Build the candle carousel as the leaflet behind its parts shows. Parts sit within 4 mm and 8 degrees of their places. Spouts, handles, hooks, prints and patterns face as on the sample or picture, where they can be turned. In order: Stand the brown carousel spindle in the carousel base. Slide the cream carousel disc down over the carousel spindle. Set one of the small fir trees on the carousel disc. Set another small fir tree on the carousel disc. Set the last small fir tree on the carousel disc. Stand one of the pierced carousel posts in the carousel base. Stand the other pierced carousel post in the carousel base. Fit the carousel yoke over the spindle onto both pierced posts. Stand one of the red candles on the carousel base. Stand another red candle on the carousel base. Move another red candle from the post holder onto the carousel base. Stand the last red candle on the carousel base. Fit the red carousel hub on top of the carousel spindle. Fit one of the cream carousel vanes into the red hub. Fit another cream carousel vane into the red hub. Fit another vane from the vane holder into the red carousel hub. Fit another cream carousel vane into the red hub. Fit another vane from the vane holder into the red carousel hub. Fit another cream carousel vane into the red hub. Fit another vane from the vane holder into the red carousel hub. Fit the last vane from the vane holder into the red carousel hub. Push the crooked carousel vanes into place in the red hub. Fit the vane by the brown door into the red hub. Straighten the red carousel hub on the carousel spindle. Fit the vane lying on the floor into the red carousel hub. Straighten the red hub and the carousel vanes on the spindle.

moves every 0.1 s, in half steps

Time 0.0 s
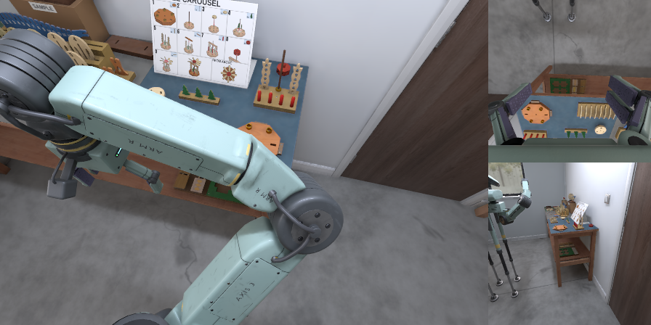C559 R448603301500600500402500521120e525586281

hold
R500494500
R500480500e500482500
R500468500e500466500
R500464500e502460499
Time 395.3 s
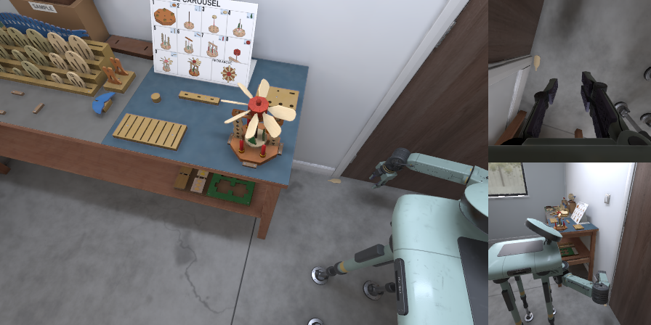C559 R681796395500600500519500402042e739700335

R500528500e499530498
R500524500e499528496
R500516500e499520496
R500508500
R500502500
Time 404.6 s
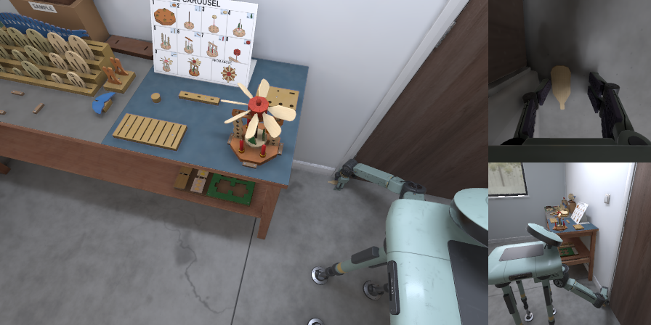C559 R665879432500600501490501401066e707771366

hold
hold
R500502500500500500492
R499500498500500500483
R499500498500500500500
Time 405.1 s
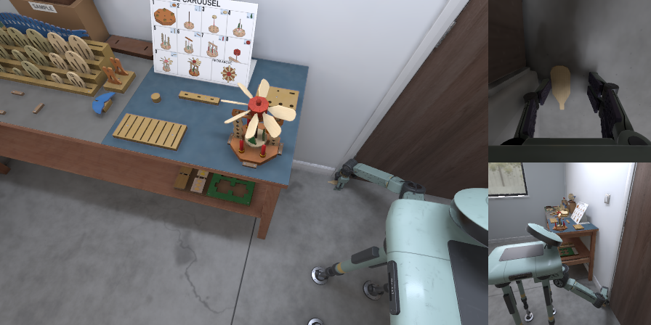C559 R665879432500600500490500400062e707772366

R500500500500500500478
R500500500
R499500496500500500482
hold
R499502496
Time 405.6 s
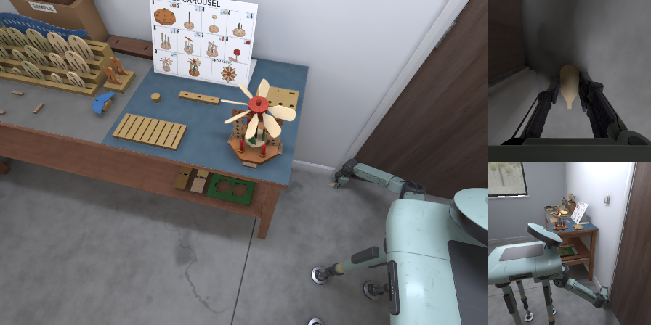C559 R665879432500600500490500400033e707771366

hold
hold
hold
R499490498
R501474496
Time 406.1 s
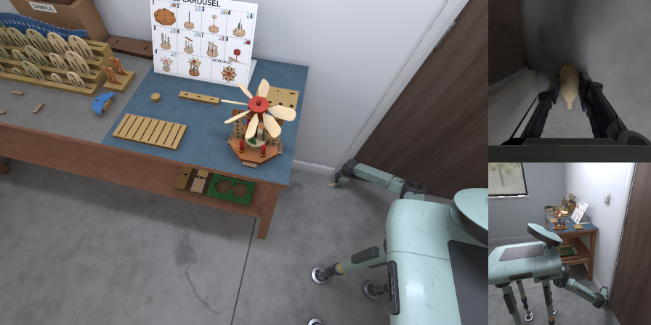C559 R665878431500600500490500400033e708771366

R503452491
R501434479
R504416467
R504406461498502501500
R505402465498504501500
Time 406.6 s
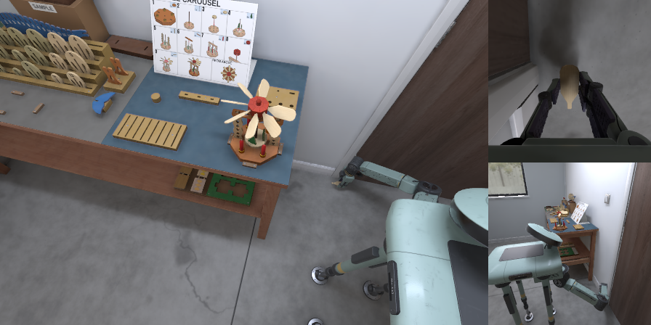C559 R666860425500600501490501401033e719762361

R506396473498506501500
R509394482498506501500
R510392491
R509394495498504501500
R510394497498506501500
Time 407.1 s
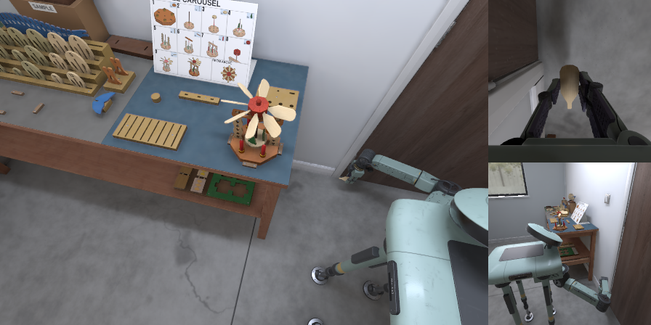C559 R668833420500600500485500401033e728748357

R510390499
R510394499499504498500
R510394497499504498500
R510394497498504501500
R510394497498504501500
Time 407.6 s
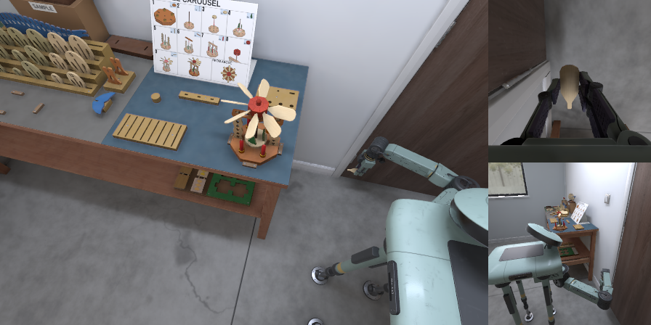C559 R670804419500600500481500402033e732733354

R510392497500506500500
R508394498500506500500
R510390497
R510392497498504501500
R510396499498504501500
